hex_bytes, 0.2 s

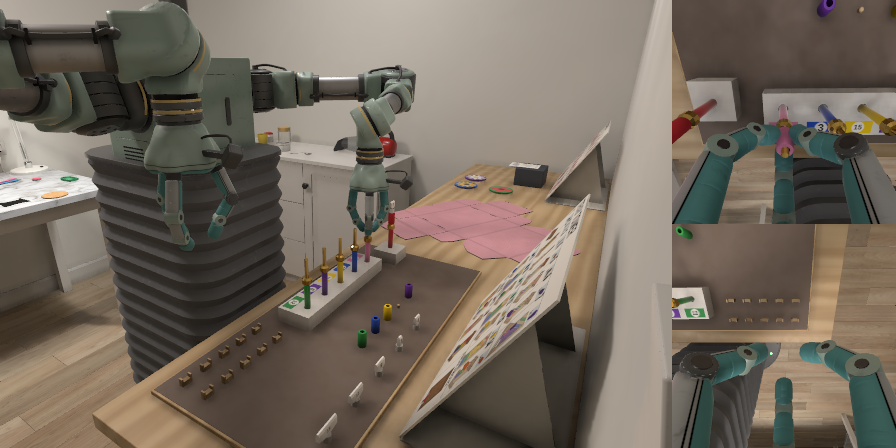R -196 216 540, 0 100 -1, -89 0 -46, 35, tips 0 -26 146, 22 13 146, -23 13 146. L 73 348 906, 0 100 -2, -4 -2 -100, 10, tips 0 14 146, 11 -6 146, -11 -6 145. Base. Camera 1274, 0 35 94, 100 0 0

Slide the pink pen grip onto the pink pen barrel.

800800800800800800C108008008008008008008008008007FA7FC80A800800800FFF800800800800800800800800800800800800
